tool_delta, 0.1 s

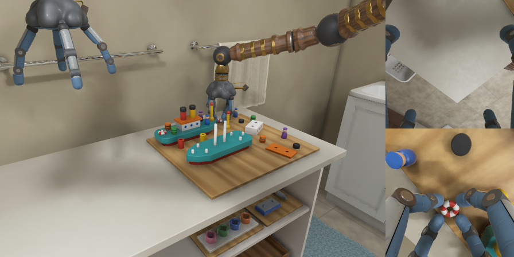R 125 470 1149, 0 100 0, -69 0 -73, 35, tips 0 -27 179, 27 0 179, 0 27 179, -27 0 179. L -317 153 679, 0 100 0, 85 0 53, 195, tips 0 110 179, 110 0 179, 0 -110 179, -110 0 179. Camera 501, 0 42 91, 100 0 0

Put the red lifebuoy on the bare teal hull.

R500500500500500500497t500503500i498500500m500498500r503500500 L500500500500500500500
